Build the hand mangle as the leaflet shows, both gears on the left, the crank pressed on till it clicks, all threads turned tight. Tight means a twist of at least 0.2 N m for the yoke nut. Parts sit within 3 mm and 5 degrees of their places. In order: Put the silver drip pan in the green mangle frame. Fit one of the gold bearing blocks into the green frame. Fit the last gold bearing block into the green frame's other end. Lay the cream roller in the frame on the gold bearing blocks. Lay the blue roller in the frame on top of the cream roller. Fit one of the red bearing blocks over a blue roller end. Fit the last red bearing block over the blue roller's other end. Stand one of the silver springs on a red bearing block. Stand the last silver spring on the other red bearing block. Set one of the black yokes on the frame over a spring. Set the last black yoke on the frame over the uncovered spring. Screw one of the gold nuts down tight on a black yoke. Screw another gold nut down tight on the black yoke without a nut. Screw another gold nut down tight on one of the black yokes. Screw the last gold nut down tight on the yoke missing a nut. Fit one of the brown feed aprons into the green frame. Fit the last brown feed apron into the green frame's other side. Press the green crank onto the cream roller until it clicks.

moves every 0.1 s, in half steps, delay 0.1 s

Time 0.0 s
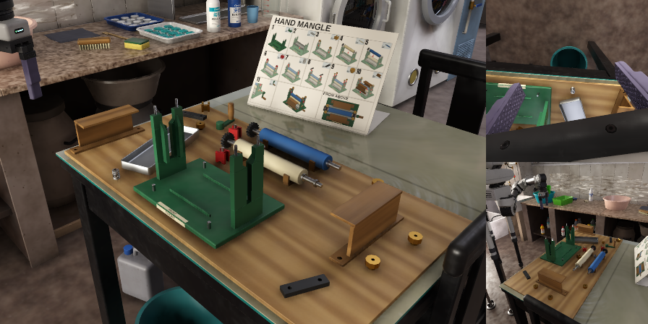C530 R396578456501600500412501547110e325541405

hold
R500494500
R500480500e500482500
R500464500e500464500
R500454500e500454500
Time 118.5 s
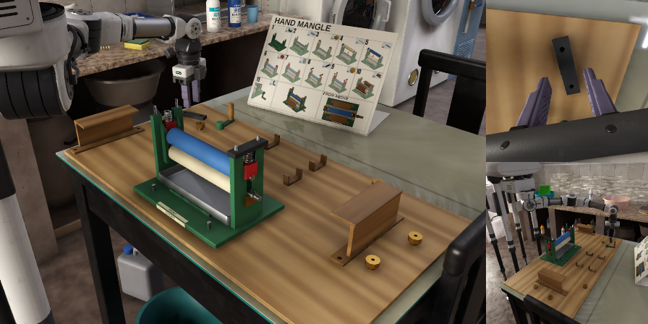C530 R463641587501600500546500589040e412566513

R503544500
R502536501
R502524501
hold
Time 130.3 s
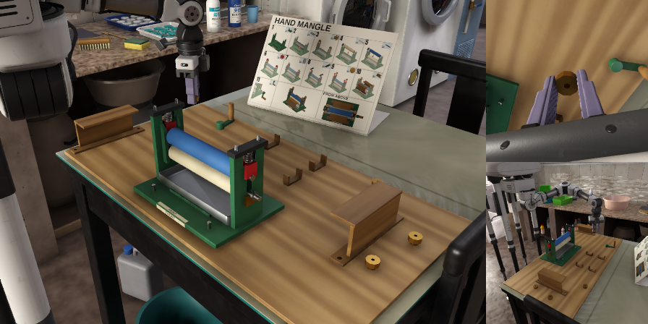C530 R469618544500600501521499598024e390544506

R490420398497516500500
R489422397497516500500
R490426396497514500500e463474470
R491434391497508500500e465494477
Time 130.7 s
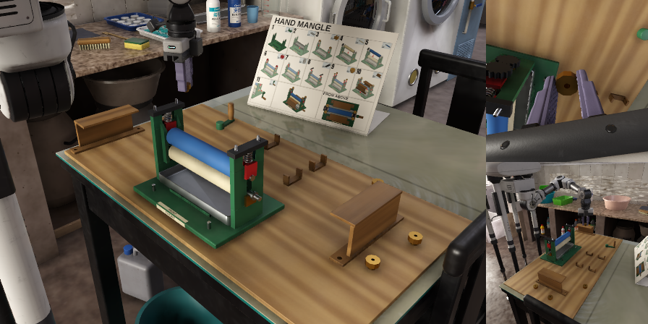C530 R466601523500600500532500595024e381531498

R489448393497504500500e471492479
R490474413
R492500440
R497520470
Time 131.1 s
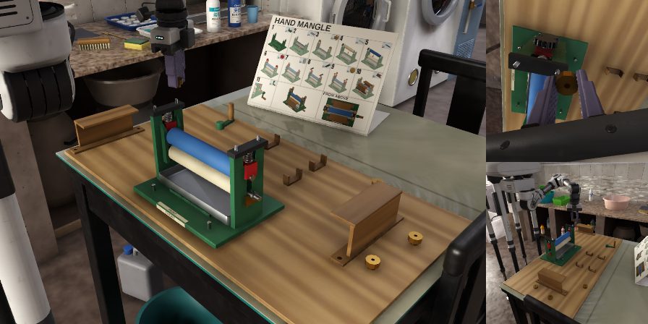C530 R464592503500600500535500594024e375529493

R500526490
R501518498
hold
hold
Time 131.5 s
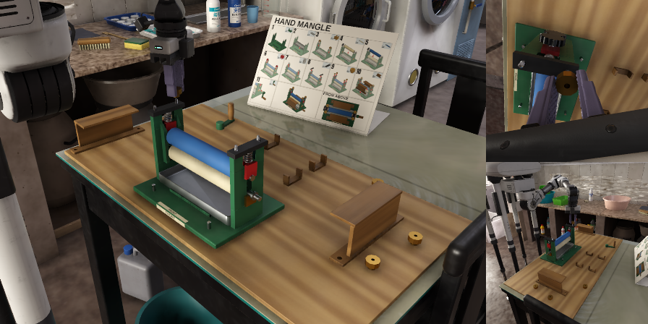C530 R464596501500600499535501594024e375530494

hold
R500502500
R500506500
R500510500
R500510500
R500510500
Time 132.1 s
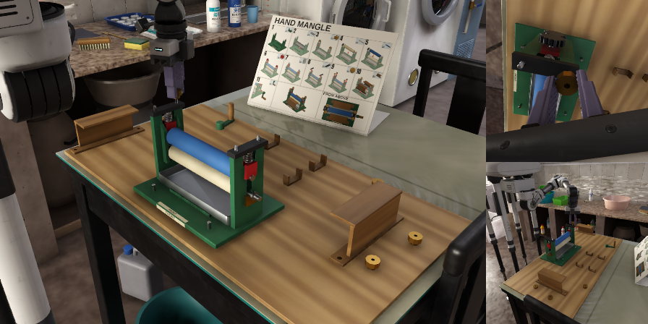C530 R464598501500600499535501594024e375530494

R500508500
R500508500
R500508500
hold
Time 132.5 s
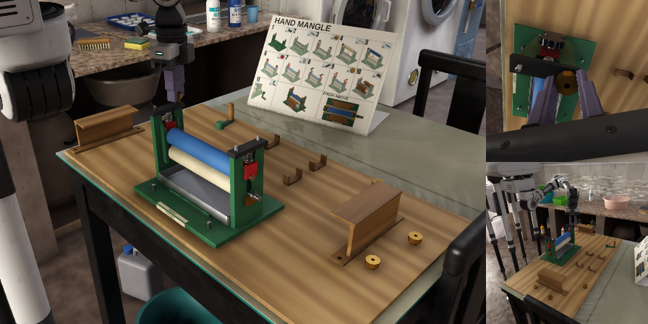C530 R464600501500600499535501594024e375531494

hold
R501506498501532498500
R501506498501568498500
R501506498500598500500
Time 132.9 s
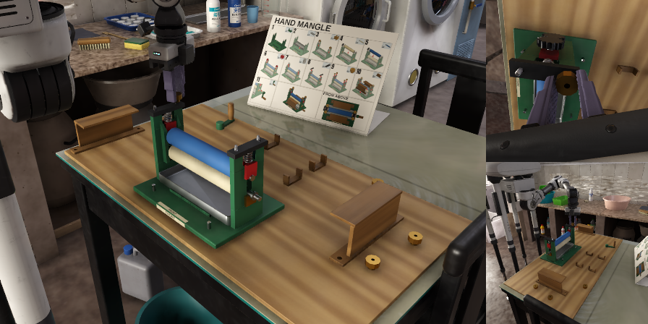C530 R464600501500600500549500587024e375531494

R501506498500614500500e497546515
R501504498500622500500
R501504498500624500500
R501504498500624500500
